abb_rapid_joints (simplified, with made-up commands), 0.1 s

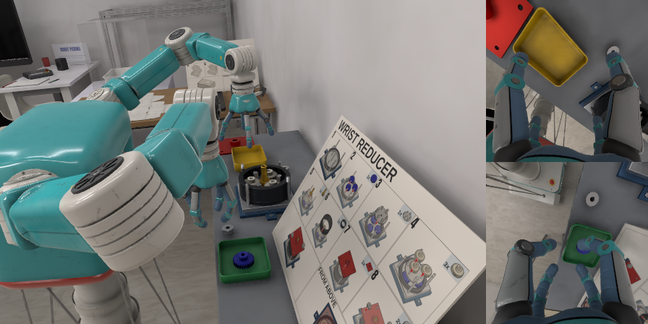R joints 103 72 -70 129 -66 90 -69, 340 -208 113, -1 1 -100, 86 -51 -1, 44, tips 0 -29 123, 29 0 123, 0 29 123, -28 0 123. L joints 114 59 -90 101 -65 85 62, 459 179 116, 0 0 -100, 100 -1 0, 126, tips 0 73 123, 73 0 123, 0 -73 123, -72 0 123. Torso joints 321. Base. Camera 363 -820 510, 7 90 -43, 99 -11 -8
T_ROB_R: MoveAbsJ [102.5,72.0,-70.1,129.0,-65.7,89.9,-69.1], v10, fine, tool0;
T_ROB_R: g_MoveTo 43.8;
T_ROB_R: Set_thumb [0.0,-28.7,123.1];
T_ROB_R: Set_index [28.5,0.0,123.1];
T_ROB_R: Set_middle [0.0,28.6,123.2];
T_ROB_R: Set_ring [-28.2,0.0,122.8];
T_ROB_L: MoveAbsJ [114.1,58.7,-90.3,100.7,-65.1,84.7,61.8], v10, fine, tool0;
T_ROB_L: g_MoveTo 126.1;
T_ROB_L: Set_thumb [0.0,72.9,122.9];
T_ROB_L: Set_index [72.6,0.0,123.1];
T_ROB_L: Set_middle [0.0,-72.8,123.0];
T_ROB_L: Set_ring [-72.5,0.0,123.0];
Set_torso [320.7];
Set_base [0.0,0.0,0.0];

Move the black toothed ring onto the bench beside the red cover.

T_ROB_R: MoveAbsJ [102.6,72.1,-70.0,129.0,-65.5,90.0,-69.1], v20, fine, tool0;
T_ROB_R: g_MoveTo 44.4;
T_ROB_R: Set_thumb [0.0,-28.8,123.1];
T_ROB_R: Set_index [28.9,0.0,123.1];
T_ROB_R: Set_middle [0.0,28.6,123.3];
T_ROB_R: Set_ring [-28.3,0.0,122.8];
T_ROB_L: MoveAbsJ [116.6,49.8,-89.4,94.0,-63.2,85.5,64.6], v400, fine, tool0;
T_ROB_L: Set_index [72.5,0.0,123.2];
T_ROB_L: Set_middle [0.0,-72.7,123.1];
T_ROB_L: Set_ring [-72.6,0.0,123.6];
Set_torso [319.6];
Set_base [0.2,0.0,0.0];
